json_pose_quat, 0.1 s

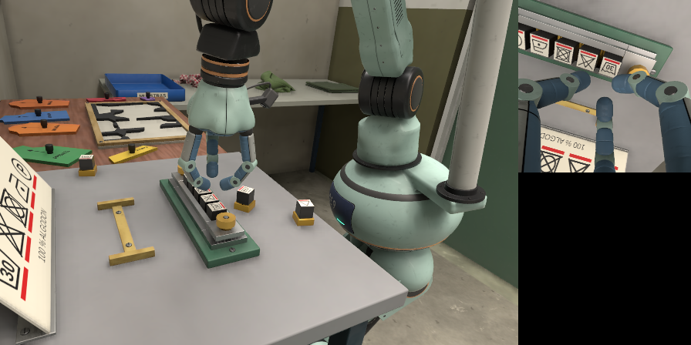R 400 292 99, 4 -13 -99, -5 99 -13, 23, tips 0 -25 145, 15 8 144, -15 8 144. Base. Camera 443 774 323, -20 -90 -39, -98 19 8
{"arm": {"position": [0.400, 0.292, 0.099], "rotation": [0.017, -0.026, 0.998, -0.063], "gripper": 0.023, "thumb": [0.000, -0.025, 0.145], "index": [0.015, 0.008, 0.144], "middle": [-0.015, 0.008, 0.144]}, "base": [0.000, 0.000, 0.000]}

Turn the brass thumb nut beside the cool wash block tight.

{"arm": {"position": [0.397, 0.299, 0.099], "rotation": [0.001, -0.226, 0.973, -0.054], "gripper": 0.034, "thumb": [0.000, -0.026, 0.147], "index": [0.021, 0.012, 0.146], "middle": [-0.023, 0.012, 0.147]}}
